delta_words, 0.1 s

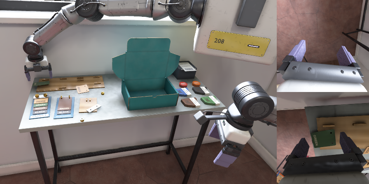R -465 542 921, -4 99 11, 92 -1 39, 92. L 270 432 403, -16 99 2, 16 0 99, 94. Base. Camera 1395, 5 54 84, 100 -8 0

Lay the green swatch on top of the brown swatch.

R down 13 tipaway 0 L right 0 B500500500
